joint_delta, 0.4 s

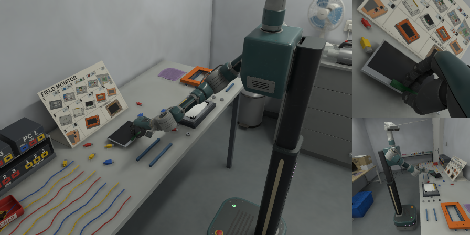R joints 43 -7 -88 60 -21 -67 96, 574 198 827, 42 0 -91, 91 0 42, 4, tips 15 38 124, 24 56 126, 6 57 125, -10 40 59, -21 40 54. Torso joints 802. Base. Camera -195 1072 1715, 43 -70 -57, -86 -51 -2

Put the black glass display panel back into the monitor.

R526538516614542432444496t502518493i497488495m499491496r500501497l500501498 T499 B500500500
